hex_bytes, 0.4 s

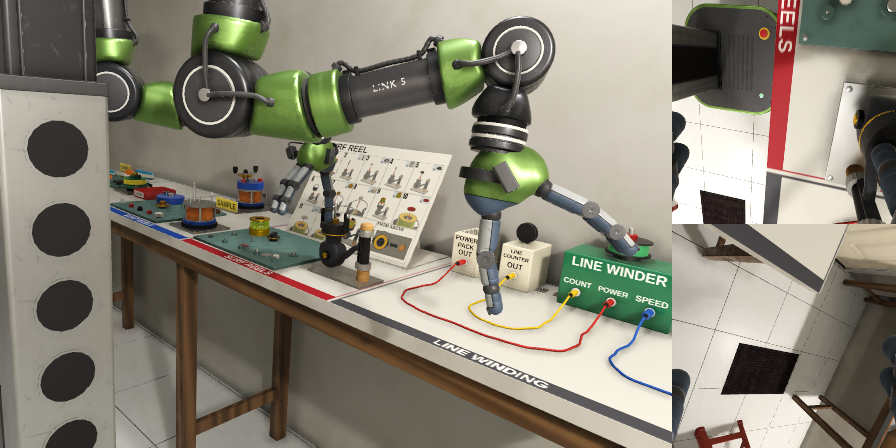R 250 153 539, 52 82 -24, 81 -56 -14, 126, tips 0 -75 146, 12 74 147, -12 74 147. L -48 201 1043, -14 98 -15, 68 21 70, 126, tips 0 71 147, 12 -74 147, -12 -73 147. Base. Camera 338, 1 21 98, 100 -7 0

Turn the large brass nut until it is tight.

8008007FF8008008000008008008008008008008008008008057FE7FD8008008000008008367EC800800800800800800800800800
